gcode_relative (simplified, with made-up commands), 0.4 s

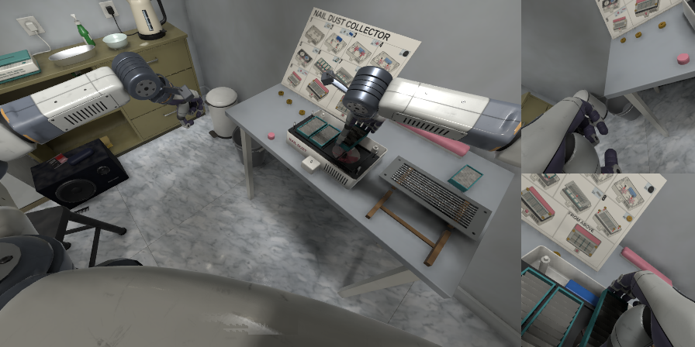R 627 -135 104, 4 4 -100, 83 -56 2, 96, tips 15 -13 123, 21 99 125, 4 99 125, -12 99 122, -28 91 109. L 557 342 104, 0 0 -100, -99 13 0, 11, tips 17 -29 106, 18 -66 108, 7 -43 74, -10 -40 66, -21 -40 59. Base. Head 14 54. Camera 121 18 524, 56 14 -81, 25 -97 0

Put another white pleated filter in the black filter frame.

T1 G91 G1 X-13.1 Y21.7 Z-10.1 A0.0 B0.0 C0.0 S81.2
T2 G91 G1 X0.0 Y0.0 Z0.0 A0.0 B0.0 C0.0 S11.0
